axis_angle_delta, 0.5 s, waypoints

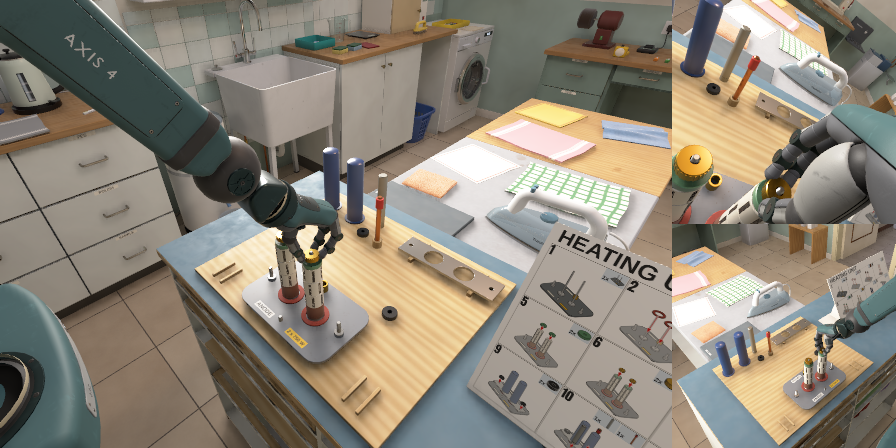R 495 -20 185, 3 12 -99, 96 -26 0, 16, tips 13 29 124, 24 57 124, 6 62 125. Base. Camera 204 -392 592, 55 58 -60, 72 -69 -2

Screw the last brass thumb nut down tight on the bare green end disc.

position: -0.3 -0.3 -0.1; rotation: 0.57 -0.26 -0.78 25.9; gripper: 0.1; thumb: 0.7 2.2 -0.7; index: -0.1 -0.7 -0.2; middle: 0.0 -1.4 -0.6
base: 0.0 0.0 0.0
